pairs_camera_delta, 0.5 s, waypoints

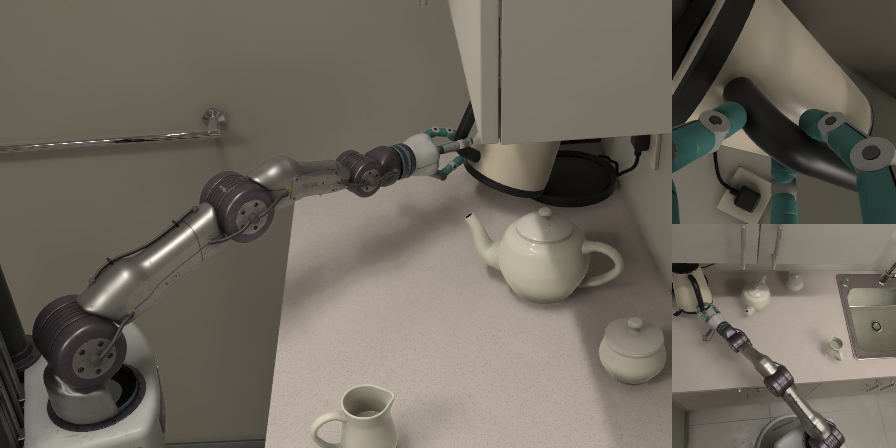R 218 -141 1597, 80 -26 54, 3 -88 -47, 28, tips 0 -30 123, 15 9 126, -13 8 126. Camera 913, -9 -84 -54

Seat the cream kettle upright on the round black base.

position x=-12 y=+2 z=-5 rotation rx=-0.8 ry=-0.8 rz=+0.9 grip=-15 thumb thumb_x=+0 thumb_y=+1 thumb_z=+0 index index_x=-12 index_y=-6 index_z=-5 middle middle_x=+9 middle_y=-5 middle_z=-4
